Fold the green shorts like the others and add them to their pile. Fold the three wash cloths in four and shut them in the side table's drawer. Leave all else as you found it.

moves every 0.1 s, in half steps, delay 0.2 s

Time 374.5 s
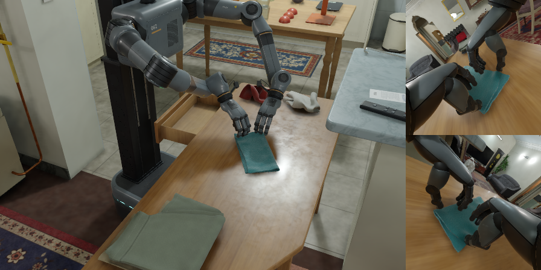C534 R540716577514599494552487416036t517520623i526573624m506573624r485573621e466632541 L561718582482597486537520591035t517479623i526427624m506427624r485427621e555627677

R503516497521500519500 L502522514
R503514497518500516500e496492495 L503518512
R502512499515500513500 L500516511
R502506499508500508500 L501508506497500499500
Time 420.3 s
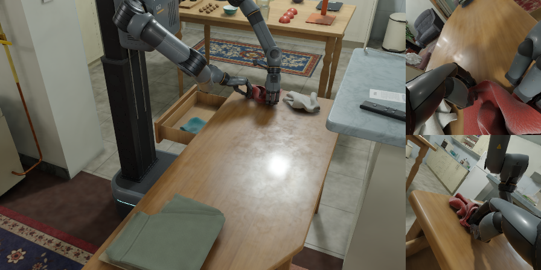C534 R553725669544590504589456508000t516549618i525558624m506554622r487555621e491648591 L580725653500599514503486599002t518458620i525438624m506439623r486442621e544618724

R503504503t504517491i499482492 Lt503478490
R503506503m500494498 L500504504i498519493r500501500
R503506503500500500500t504518490m500493497r500499500 Lr500502500
L502506504t503477489i498520492m500509496
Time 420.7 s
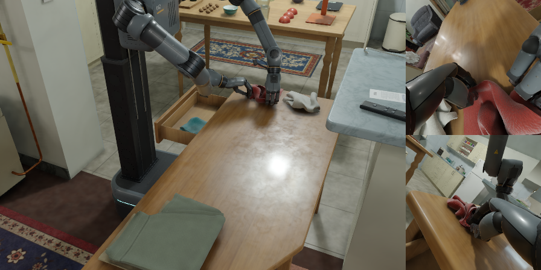C534 R554725669551586504585449508000t517550619i524558624m506554623r487553621e489650592 L580725654500599517502483599002t518458620i525438624m506440624r487443621e544617723

R503506501
R503506501500500500500
Ri498481492
Li498521492
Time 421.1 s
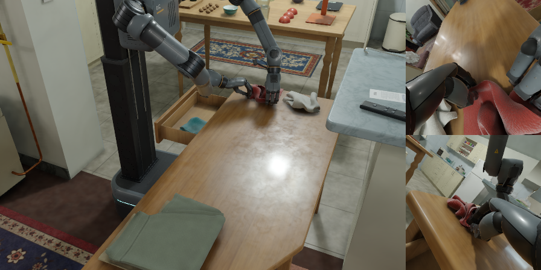C534 R554725670552586504585448508000t516550618i524558624m506553623r487552621e489650593 L580725654500599517502483599002t518458621i525438625m506440624r487445621e544617723

Rr500499500
R503504501 L502504504m500510496
R503500501 L502502504
R503496501 L502496504r500501500
R503490501 L501490502t503476488
R500484500499500503500t504517491m500492497 L501484502
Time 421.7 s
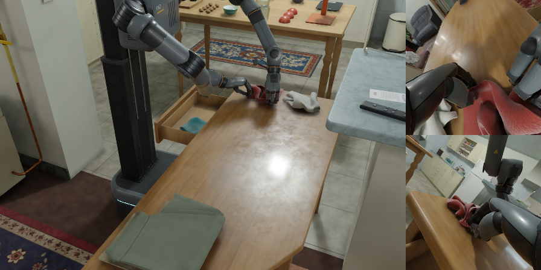C534 R554724670551586504585448508000t517551618i524553623m506554623r487551621e489650592 L580725654500599517502483598002t518458621i525439625m506440624r487445621e544617723

R499478498499500507500 L500478500497498499500
R496474491500502509500 L500474500496496500500
R492468482499502512500r500499500e508472464 L501472497494494501500
R488466473499502513500t505518490i499485493e509466455 L500470496492494501500
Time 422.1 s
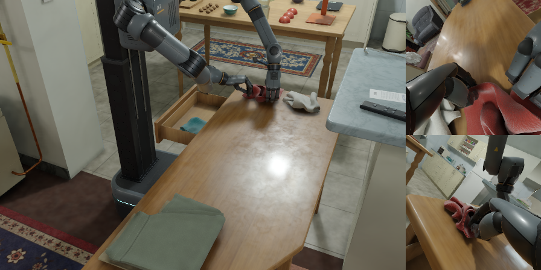C534 R554721669549587504587451508000t516551619i524553623m506554624r487551621e490648590 L579721654500599516501484599002t518458621i525439625m506440624r487446621e544614724

R491478480500502509500 L501480497
R497494493500500504500r500501500
Rm500491496 L501502502
Rt505517490i499486493m500492496
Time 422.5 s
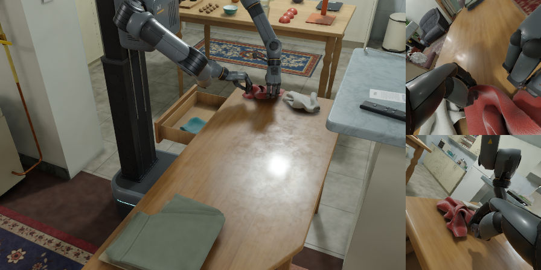C534 R552715664542591503590458507000t516551619i524554623m506554624r487550621e492643583 L580716653500599512498488599002t517458621i525439625m506440625r487446621e544611727

Rt503510495i499490496m500494498
Rt502504497i499494498m500496499
R498502501501498497500t501500498i500496499m500498499r500502500
R496502502500498496500t500493501i500500501m500501500r500503500
R495506502500496491500t499482503i501510502m500509501r499507500
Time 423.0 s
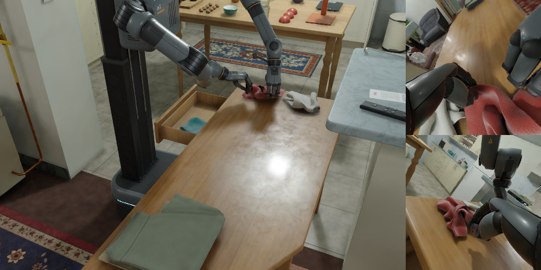C534 R552715664542591503590458507000t516550619i524554624m506554624r487551621e492642583 L580716653500599512498488599002t517458621i525439625m506440625r487446621e544611727

R493508503501494487500i501509502m500507502
R493512503502494484500t500483503i501511501m500510501r499510500
R493514503502492484500t500488502i501509500m500509501r499511500
R496518502501494487500t501492501m500507500
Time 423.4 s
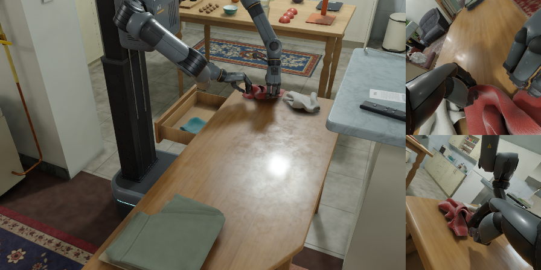C534 R551716664548588505587452509007t515536621i525561626m506560625r487557621e491644582 L580716653500599512498488599002t517458621i525439625m506440625r487446621e544611727

R500524504500498491500t501496501i500503500
R502522505502500495500
R503516507i500499500
R507510510501500497500i500499499e491514504
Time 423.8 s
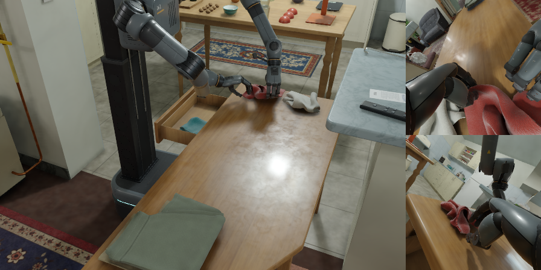C534 R550719665556583508582444512027t516525622i526569626m506568625r486567621e489647584 L580716653500599512498488599002t517458621i525439625m506440625r487446621e544611727

R512506512t500501500e489516505
R517502514t501501501i500499499m500500499e494512507
R518502516
R515502515
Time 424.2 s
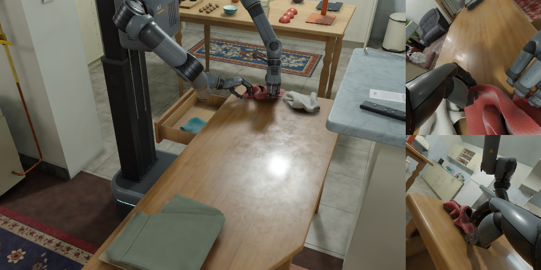C534 R552722666557581508581442511027t516525623i525568625m506568625r486568621e487650586 L580716653500599512498488599002t517458621i525439625m506440625r487446621e544611727

R515500513
R508500509
hold
hold
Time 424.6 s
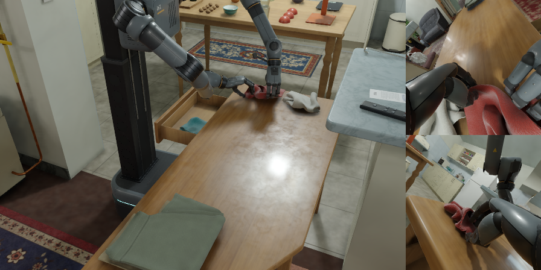C534 R555722669557582508581442511026t517526624i525567625m506568624r486568621e488651589 L580716653500599512498488599002t517458621i525439625m506440625r487446621e544611727

R501502502497498514500t500499500i500501500m500501500r500501500
R502504499494496527500t500497500i500503500m500503500r500503500
R502502499494494531500
R500504500494494531500
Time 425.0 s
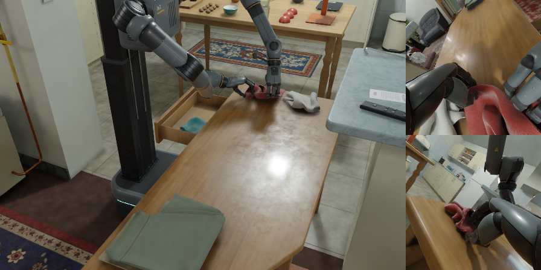C534 R555722670554584508583445512026t517526624i525567625m506568624r486568621e488651589 L580716653500599512498488599002t517458621i525439625m506440625r487446621e544611727

R500504500495494528500t500497500i500503500m500502500r500502500e515472489
R500504500496496526500r500502500
R501504502495494524500t500496500i500503500m500503500r500503500
R501506502493494525500m500502500
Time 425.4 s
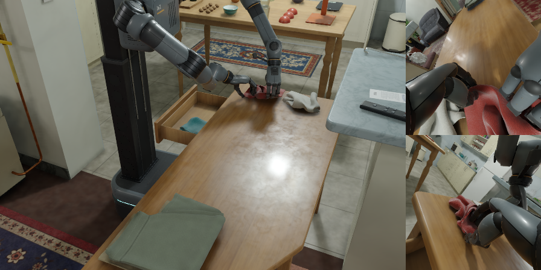C534 R555723669534594506592466518031t517524624i526570625m506571624r485571621e491646586 L580716653500599512498488599002t517458621i525439625m506440625r487446621e544611727

R503506501494494522500t500497500
R503506501495494519500t500497500
R503504501497496512500e512480501
hold
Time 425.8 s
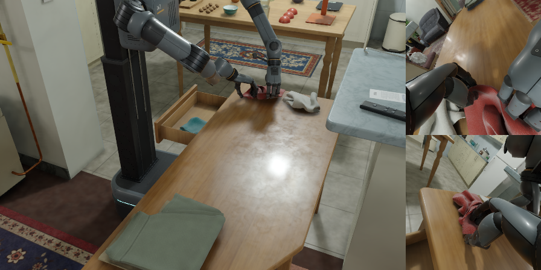C534 R554724669517599504596483523036t517521624i526574625m506574624r485574621e494641586 L580716653500599512498488599002t517458621i525439625m506440625r487446621e544611727

Rt499500500
Rt500501500
hold
R501506502i500499500
Rm500500501
hold
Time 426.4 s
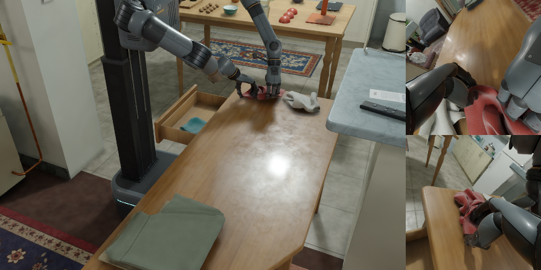C534 R554724669511599503596488525038t517520624i526574625m506574624r485574621e496638587 L580716653500599512498488599002t517458621i525439625m506440625r487446621e544611727

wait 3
R501506502i500498500
hold
hold
R503506501t500504500i500498500m500498500r500495500
R503506501500500500500t501512498i499493499m500496499r501493500
R505506502t502522495i499488498m500493498
R505506502501500497500t503531490i499481495m500489497r500496500
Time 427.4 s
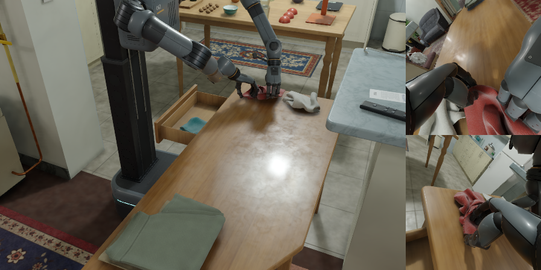C534 R555724669512599503596488525035t517522624i526573625m506572625r485572621e496638587 L579716653500599512498488599002t517458621i525439625m506440625r487446621e544611727

R505506502t502526490i499483495m500490497r500496500
R504504500501500497500t501515494m500492498r500495500
R505504502500502496500t501510496m500494499r500495500
R505506502t501507498i499491498m500496500r500496500
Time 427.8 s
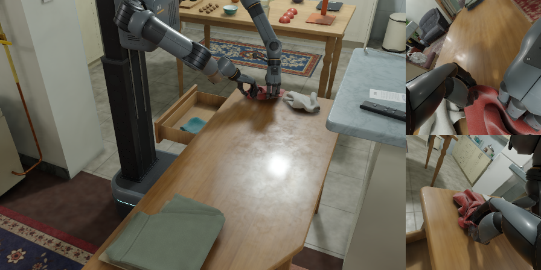C534 R556724669513599504596486525003t518543618i525562623m506563622r486566621e495639588 L580716653500599512498488599002t517458621i525439625m506440625r487446621e544611727

R505506502500500496500t501512495i499488497m500494499r500497500
R505504502500500496500t501511496i499489497r500497500
R507506501500500496500t502516493i499486495m500493498r500497500
R507506501502500495500m500493498
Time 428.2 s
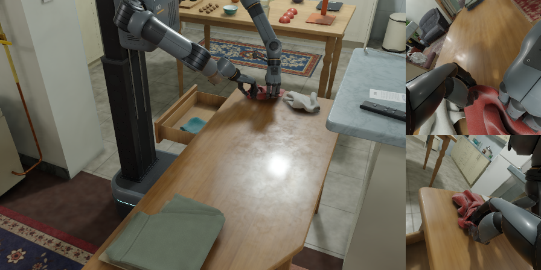C534 R556724670516599504595483525002t518543619i525561623m506561623r486560621e494641588 L579716653500599512498488599002t517458621i525439625m506440625r487446621e544611727

R507506501501500493500t502518492i499485495m500492498r500498500
R505506502503500492500t502519491i499484494
R505506502502500490500m500491497r500498500
R505506502501500488500t502520491i499483494
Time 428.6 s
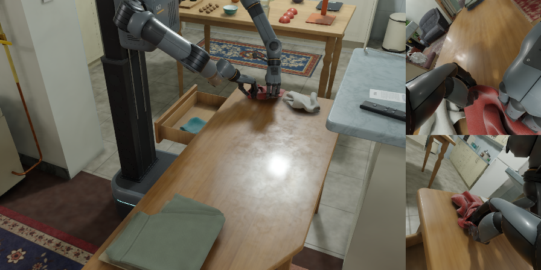C534 R557724670521598505595479524001t518543619i525561624m506561624r486558621e493642587 L579716653500599512498488599002t517458621i525439625m506440625r487446621e544611727

R505506502502500490500
Rm500490496
Rt502521490i499482493r500499500
Rm500489496
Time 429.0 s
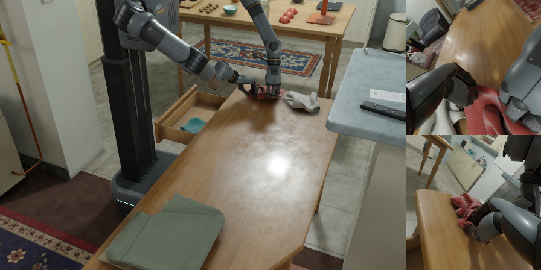C534 R558724670527596507593472524001t518543620i525561624m506560624r487556621e492644587 L579716653500599512498488599002t517458621i525439625m506440625r487446621e544611727

Rr500499500
Ri498481493
Rr500499500
Rt503522489
Rm500489496
Rr500499500
hold
Rt503523489i498481492
R500504500m500489495 L501500502
R500500500
R500494500 L501498502
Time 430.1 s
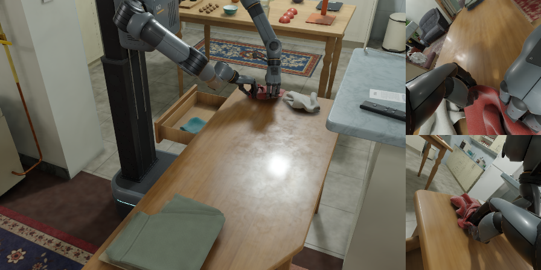C534 R558724670527596507593472524001t518543620i525560625m506560625r487554621e492644587 L579716653500599512498488599002t517458621i525439625m506440625r487446621e544611727

R497490499 L501496502
R495486498 L501494502
R492480497500502500500 L500492500
R490478493500506500500 L500490500498498501500
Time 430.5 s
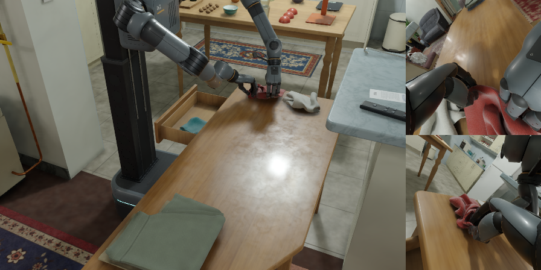C534 R557722670527596507593472524001t518543621i525560625m506560625r487554621e492644586 L580715653500599512498488599002t517458621i525439625m506440625r487446621e544610728

R487476486498506501500 L502488499496496500500
R484474483498506501500r500499500e499482472 L502486499496496500500
R481474478500506500500e496482467 L501484497497496499500
R480474474500506500500e495482463 L500482496497496499500
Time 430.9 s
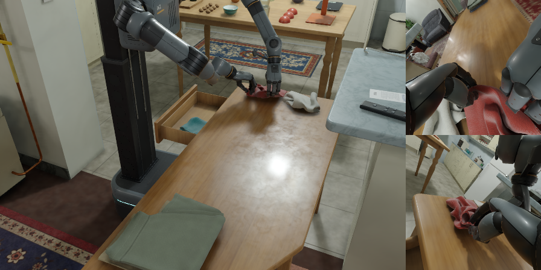C534 R554716667527596506594472520001t518543621i525560625m506560625r487553621e492641581 L580712653499599510496490599002t517458621i525439625m506440625r487446621e543609729

R479472468498506501500e492482462 L500482496496496502500
R479470468498508501500e489482461 L500480496496496502500
R481472467e487482460 L500480496497494499500
R483474466500506500500e487480460 L498482496497494499500
